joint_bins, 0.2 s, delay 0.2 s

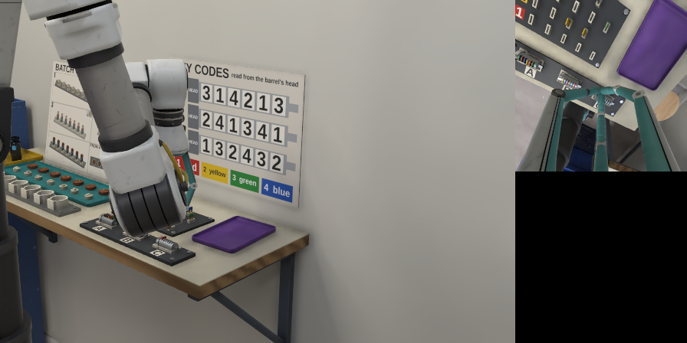R joints 12 12 -45 115 18 -114 146, 398 -43 58, 1 1 -100, -8 -100 -1, 0, tips 0 -8 199, 4 3 199, -5 3 199. Torso joints 525. Camera -488 -880 524, 79 55 -28, 58 -82 3

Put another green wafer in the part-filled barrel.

126 129 128 128 127 130 127 0 128 128 128 128 128 128 128 128 128 128
